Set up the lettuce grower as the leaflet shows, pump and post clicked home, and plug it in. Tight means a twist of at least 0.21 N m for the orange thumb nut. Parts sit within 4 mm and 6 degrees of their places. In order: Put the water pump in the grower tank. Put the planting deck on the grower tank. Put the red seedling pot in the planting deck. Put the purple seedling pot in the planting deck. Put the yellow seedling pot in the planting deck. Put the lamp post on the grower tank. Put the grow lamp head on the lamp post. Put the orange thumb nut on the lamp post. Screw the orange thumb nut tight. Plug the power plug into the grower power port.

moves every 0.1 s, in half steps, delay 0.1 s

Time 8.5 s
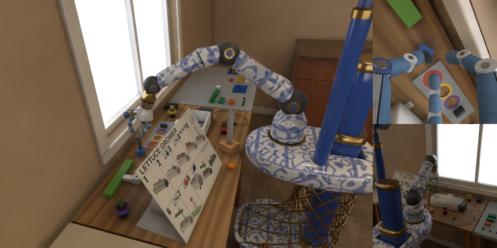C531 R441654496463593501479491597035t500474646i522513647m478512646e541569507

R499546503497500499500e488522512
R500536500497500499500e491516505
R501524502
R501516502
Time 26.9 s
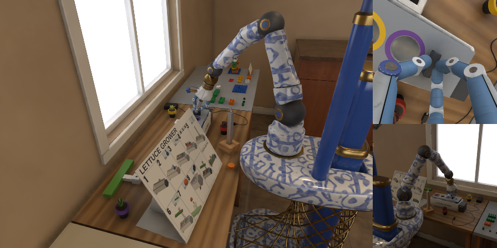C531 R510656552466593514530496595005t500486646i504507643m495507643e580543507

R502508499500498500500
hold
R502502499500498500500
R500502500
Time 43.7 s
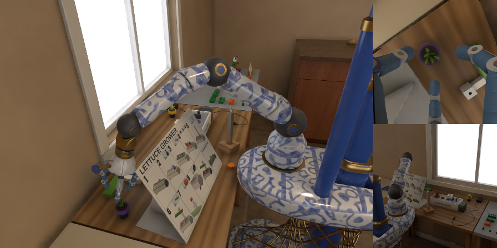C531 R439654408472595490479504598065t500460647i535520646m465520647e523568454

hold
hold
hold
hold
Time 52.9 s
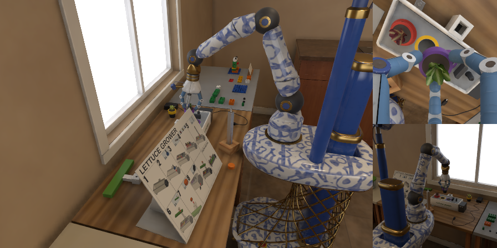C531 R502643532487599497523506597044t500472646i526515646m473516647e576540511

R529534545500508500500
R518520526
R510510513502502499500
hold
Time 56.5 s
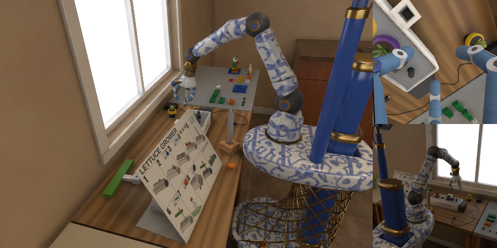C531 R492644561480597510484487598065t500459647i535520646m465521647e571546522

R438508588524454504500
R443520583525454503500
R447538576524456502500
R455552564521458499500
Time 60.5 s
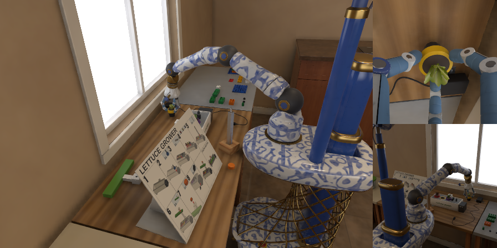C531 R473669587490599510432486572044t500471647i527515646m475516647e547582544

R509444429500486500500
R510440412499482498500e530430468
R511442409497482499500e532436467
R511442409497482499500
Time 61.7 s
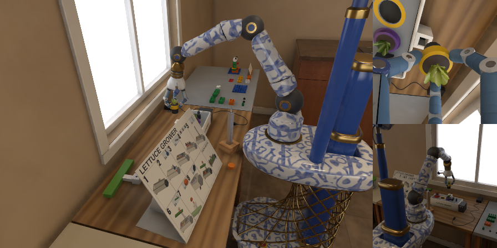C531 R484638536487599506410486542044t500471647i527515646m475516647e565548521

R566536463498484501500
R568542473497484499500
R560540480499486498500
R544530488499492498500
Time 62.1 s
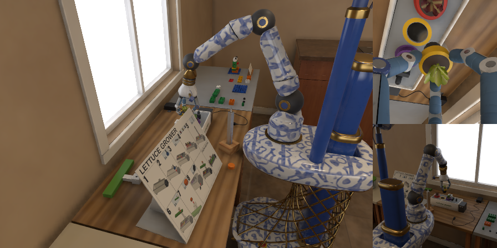C531 R497645528486599504406486531044t500471647i527515646m475516647e574542516

R528518492500494500500
R512508497
hold
R500500500499500498500
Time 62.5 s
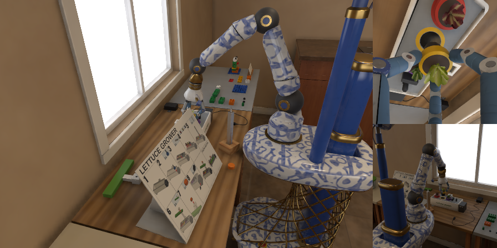C531 R502649527486599504405485527044t500471647i527515646m475516647e577541515

hold
hold
R501512497
R504526495501500502500
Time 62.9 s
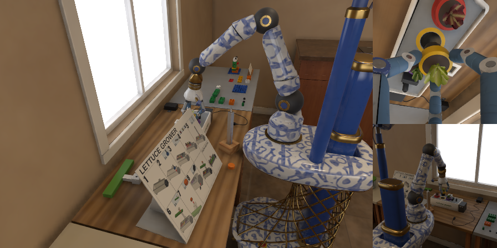C531 R502649527487599504405486528044t500471647i527515646m475516647e577541515

R504536495
R504542495501500502500
R501542497e480512514
R500538500e481512516
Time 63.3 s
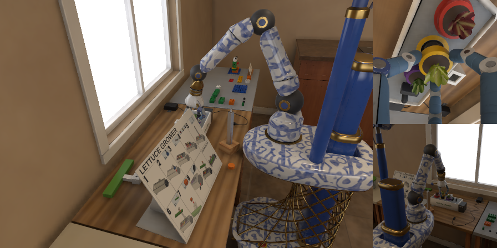C531 R503657526486599504405485527044t500471647i527515646m475516647e574542516

R500526500e485510509
R500516500i486493495m514489494e490506503
Re497502502
hold
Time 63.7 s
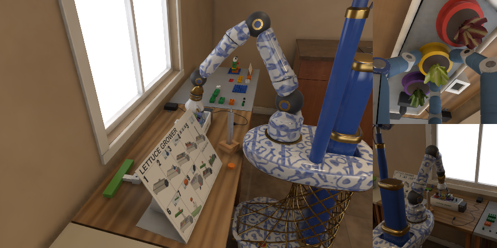C531 R503662526486599504405485528044t500471647i527515646m474515647e571544518

hold
R502502499t500506498i493496497m507495497
Rt500501500i500499500m501500500
R500500500t500499500i501500500m499500500
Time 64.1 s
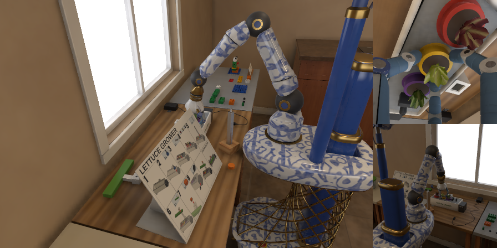C531 R503663526486599504405485527044t500471647i527516646m474516647e571544518

R500496500t500498500i501501500m499501500
R500492500t500498500i502501500m498501500
R500486500t500498500i502501500m498501500
R500476500t500493500i505503500m495503500
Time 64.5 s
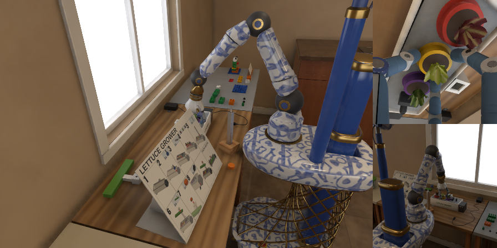C531 R503662526486599504405485527049t500469647i529517647m472517647e571544518

R500466500i504502500
R501452502502498499500
R503442498502496499500
R508432493503488501500
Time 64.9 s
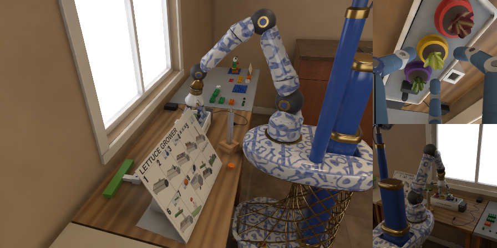C531 R503653526486599505405485526060t500462647i533519647m467519647e575542516

R514422492503480501500
R520412486503470501500
R524406481504462500500
R531408477504458500500
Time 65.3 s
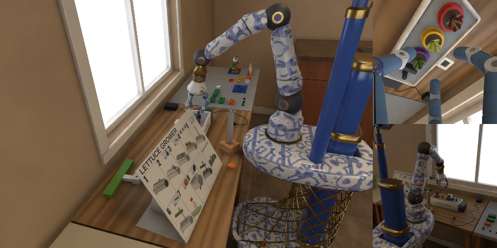C531 R507636523484599505402484509060t500462647i533519647m467519647e585537509

R539418472504456500500
R553436464506456499500
R564454455505456497500
R575474446505456497500
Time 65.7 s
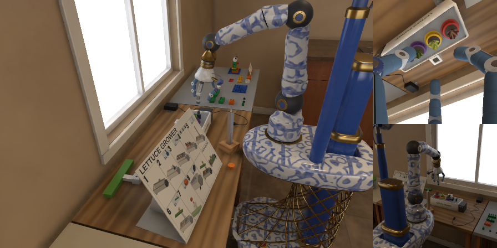C531 R516621517483598504404484477060t500462647i533519647m467519647e599533494

R581490440504456495500
R588498436503456493500
R587500439502456492500e575522439
R574500449501462490500
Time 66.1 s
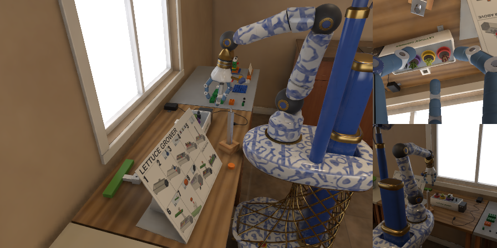C531 R534618504484599502416488447060t500462647i533519647m467519647e615535478

R555500460501472490500
R529500478499484494500
R511500491
hold
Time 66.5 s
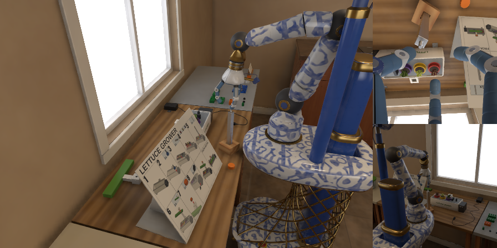C531 R543618497488599500426491433060t500462647i533519647m467519647e626539471

hold
Rt500493499i497498501m503498501
hold
Rt500495500
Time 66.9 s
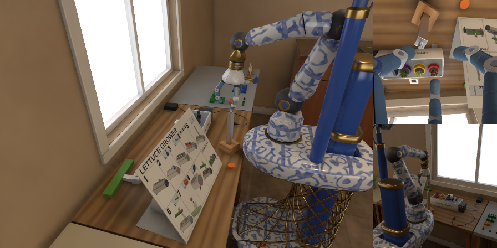C531 R543618497488599500426491433061t500458647i532518647m468519648e626539471

Ri497499501m503498501
Ri497499501m503498501
Ri497498501m503498501
Ri497498501m503498501
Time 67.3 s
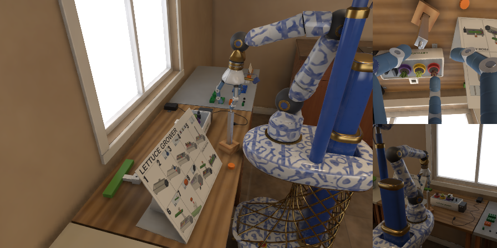C531 R543618497488599500426491434058t500455647i529517648m472517649e626539472

Ri497498501m503498501
Ri497498501m503498501
Ri497498501m503498501
Ri497498501m504497500
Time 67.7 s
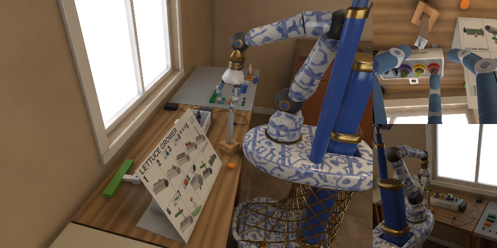C531 R543618497488599500426491434053t500455647i525514650m475515650e626539472

Ri496498500m505497499
R501502502i484491497m515491497
R501516506501500497500m514492497
R501532509501498495500i489494497
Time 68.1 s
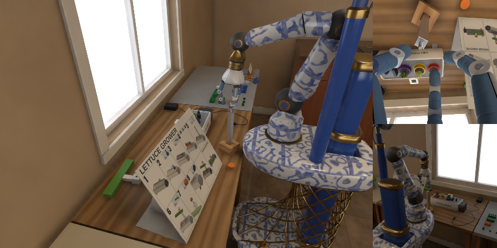C531 R544619497489599500426492434038t500455647i516509649m484509649e626539472

R501548509500498493500
R500560504499500494500
R499566503499500494500
R498568501500500493500
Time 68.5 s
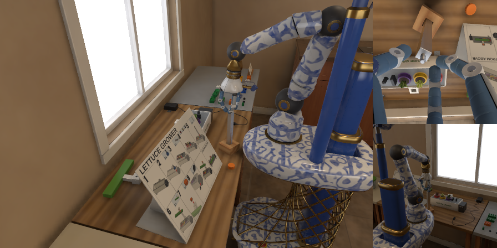C531 R544630499494600500426495433027t500455647i509505647m492505647e620537476

R500568500500500493500
R500564500500500493500
R501554502500500496500
R502542503501500497500
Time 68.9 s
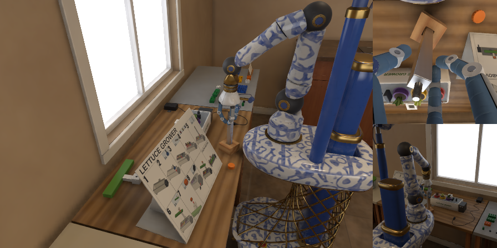C531 R544644499499600500426499433027t500455647i509505647m492505647e610534484

R504526502
R504514502
hold
hold
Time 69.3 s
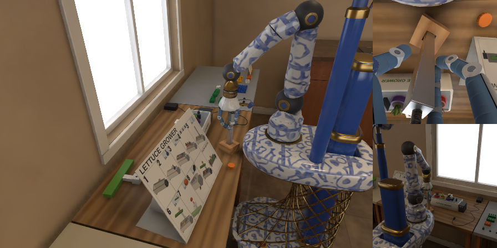C531 R545649499500600500426500433027t500455647i509505647m492505647e605533488

R500500500
hold
Rt500503500i497498500m503498500
Rt500505500i495497500m505497500
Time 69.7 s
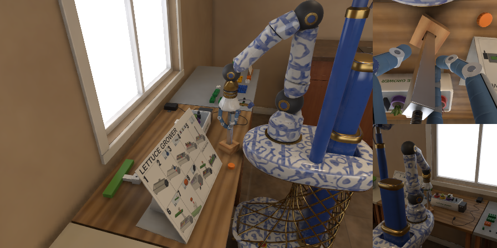C531 R545649499500600500426500433027t500455647i509505647m492505647e605533488

Rt500505500
Rt500505500i496498499
Rt500505500
Rt500505500
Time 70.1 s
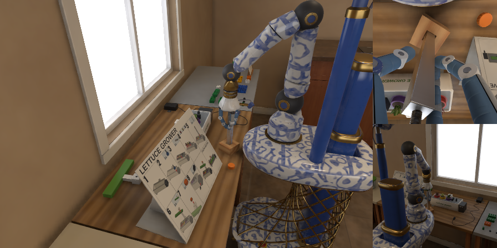C531 R545649499500600500426500433019t500462647i507503648m494502648e605533488

Rt500506500
Rt500506500
Rt500506500
Rt500501499m504499498
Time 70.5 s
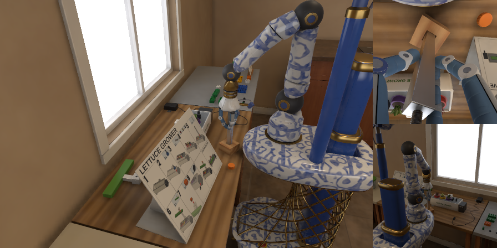C531 R545649499500600500426500433015t500468647i507503648m494502648e605533488

Rt500515494i480489486m521489485
Rt500529486i465481468m535481467
Rt500537479i458477451m542477450
R500496500
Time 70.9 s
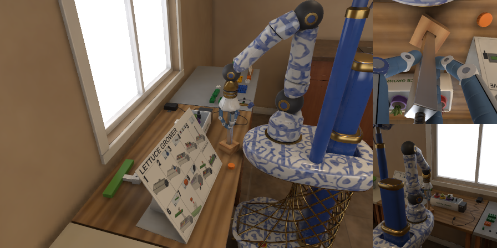C531 R545649499500600500426500433010t500472646i505502647m495501647e605533488

R500490500
R500476500
R498460501
R496448505500498500500e528504469
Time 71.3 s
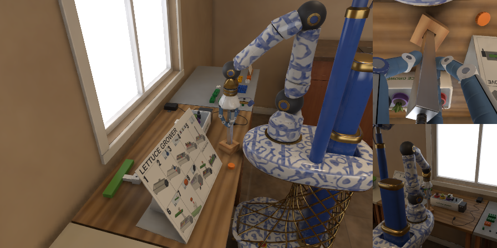C531 R544646499500600500426500433009t500472645i505502647m496501647e607534487

R488442512501496502500
R471438526502492508500
R454434539504486511500
R444432550505482513500
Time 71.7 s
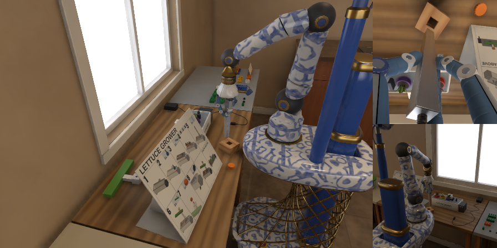C531 R540633503496600501429498430009t500472645i505502647m496501647e612534482

R437432554506480515500
R433434556509480515500
R431438555508480514500
R428452555508480509500
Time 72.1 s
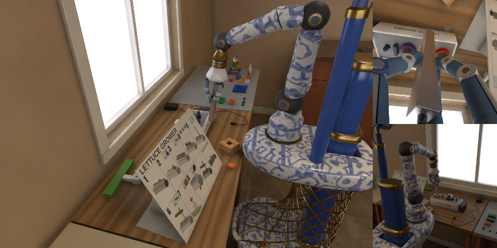C531 R524617516484599504442494418009t500472645i505502647m496501647e607533487

R422468553506480506500
R419486551503480498500
R413504550502480492500
R407522547501480486500
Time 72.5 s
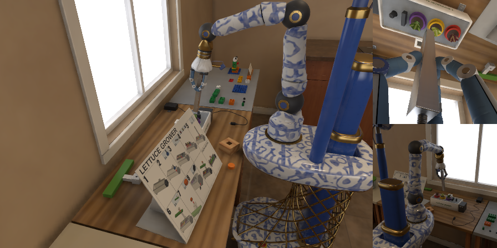C531 R509613525484599504453496412009t500472645i505502647m496501647e597534497

R405532543497480483500
R413536538497482483500
R427534534498484485500
R449524524498488489500
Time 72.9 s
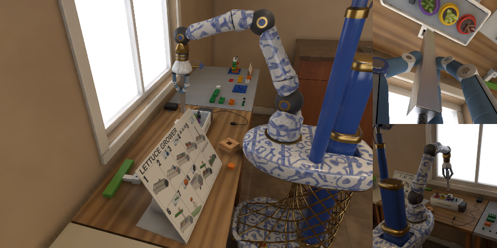C531 R490619534496600501466500406009t500472645i505502647m496501647e574542516

R467516515499494494500
R484506505
R496502500
hold
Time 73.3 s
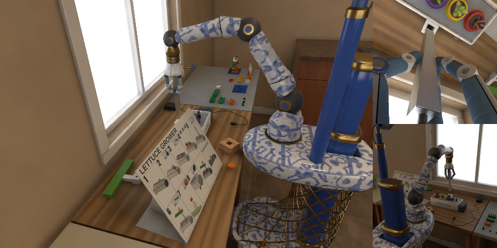C531 R484622537501600500470500405009t500472645i505502647m496501647e563550521

hold
R503504501499498503500
R503512501
R505524504497498502500
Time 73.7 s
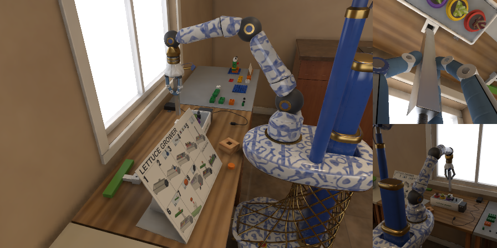C531 R484623537499600500471499404009t500472645i505502647m496501647e564549521

R505530504495498503500e506504518
R505526504495500503500
R507516503497500502500
R503508501
